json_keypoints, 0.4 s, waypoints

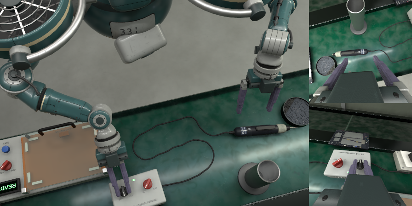R 520 -130 80, 77 4 -64, 5 -100 0, 20. L 392 301 135, 37 -6 -93, -17 -99 0, 80. Camera 636 -65 937, -38 9 -92, 24 97 0
{"right": {"points": [428.2, -134.5, 156.4, 519.2, -109.8, 79.6, 521.4, -149.5, 79.6]}, "left": {"points": [347.6, 308.1, 246.0, 383.7, 251.4, 134.8, 400.7, 349.9, 134.9]}}

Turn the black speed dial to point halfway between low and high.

{"right": {"points": [422.1, -135.0, 178.0, 511.8, -85.5, 101.1, 516.6, -174.9, 101.3]}}
